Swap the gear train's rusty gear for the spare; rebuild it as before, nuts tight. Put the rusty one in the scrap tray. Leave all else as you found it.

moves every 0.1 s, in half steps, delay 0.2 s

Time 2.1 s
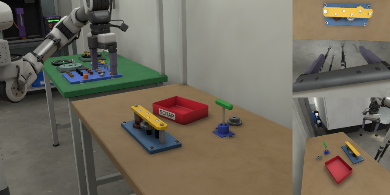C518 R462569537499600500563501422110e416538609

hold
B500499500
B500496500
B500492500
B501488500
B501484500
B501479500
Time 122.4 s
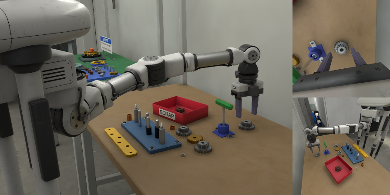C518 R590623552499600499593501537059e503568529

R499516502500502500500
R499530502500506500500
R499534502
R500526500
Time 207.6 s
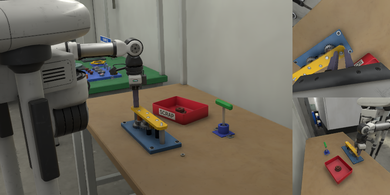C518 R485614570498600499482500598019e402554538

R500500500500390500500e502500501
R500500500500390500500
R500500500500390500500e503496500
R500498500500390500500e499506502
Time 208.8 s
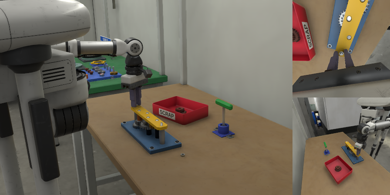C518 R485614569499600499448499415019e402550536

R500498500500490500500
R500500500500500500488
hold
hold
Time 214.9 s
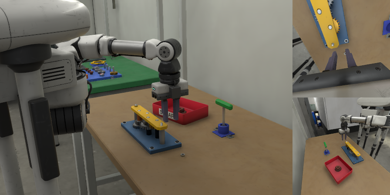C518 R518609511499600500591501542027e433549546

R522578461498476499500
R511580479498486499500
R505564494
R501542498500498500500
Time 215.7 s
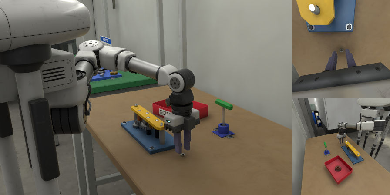C518 R524630499499600500580501560027e450556549

R499518504500498500500
R500524503
R502520501
R500512500
hold
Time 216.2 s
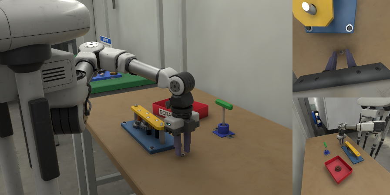C518 R524632500499600500580501561027e451557549

hold
R500500500500500500473
hold
hold
hold
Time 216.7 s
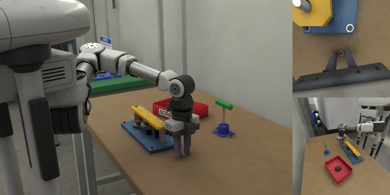C518 R524634500499600499580501561027e451558549

hold
hold
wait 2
R500480500
R499458502500498500500
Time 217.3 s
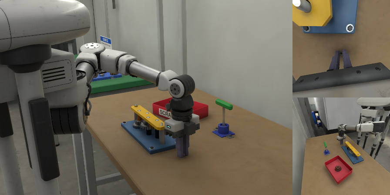C518 R524634500499600499580501561012e451558549

R494434505500492500500
R490418510500484500500
R485412516500474500500
R480418523500466500500e459480494
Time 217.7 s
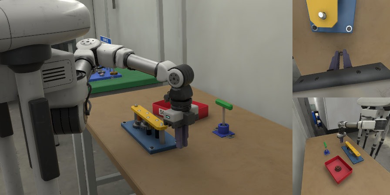C518 R523624501499600499577501564012e449554548

R468438536500464500500e446510501
R455460549499464502500e432512500
R448480558499466502500
R451494558502468501500
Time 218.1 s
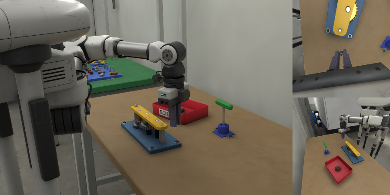C518 R518609507500600499560501580012e439550547

R464510540502478501500
R480520523500488500500
R494516508500496500500
hold
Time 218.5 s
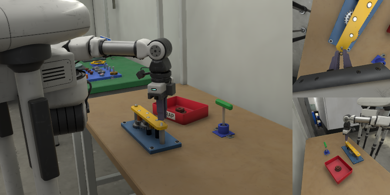C518 R509608516499600499543501590012e424551545

R500502500
hold
R500500500
hold
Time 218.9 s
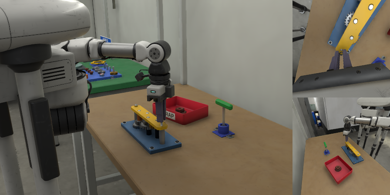C518 R508610517499600499542501591012e423552545

R500502500
R499506502
R499510502
R500516500
R500516500
hold
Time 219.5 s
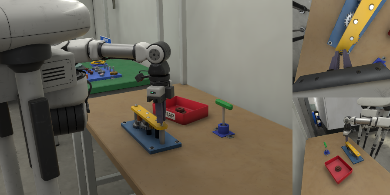C518 R508611517499600499542501591012e423552546

hold
R500502500500540500500
R500502500500582500500
R500502500500600500500
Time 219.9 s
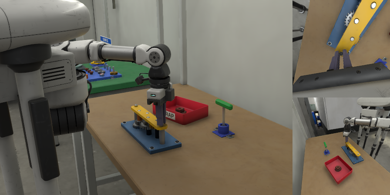C518 R508613517500600499542501591012e423553546

R499500502500602500500
R499500502500602500500
R497500500500602500500
R497500500500602500500
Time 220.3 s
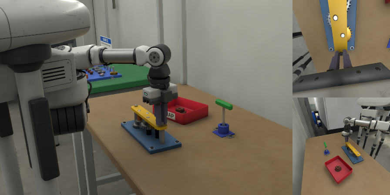C518 R509613517499600499589501546012e424560548

R497500500500602500500
R497500500500602500500e500502500
R497500500500600500500e497490498
R497498500500600500500
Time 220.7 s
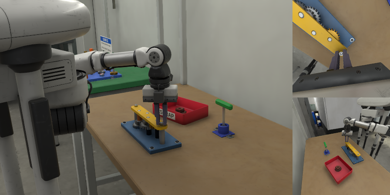C518 R509613517499600499597500474012e425567549

R497498500500602500500e498496499
R497498500500602500500e498494499
R497498500500594500500
R497498500500560500500
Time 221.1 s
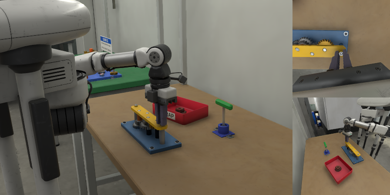C518 R509613517499600499554500416012e425567549

hold
R497498500500504500500
hold
hold
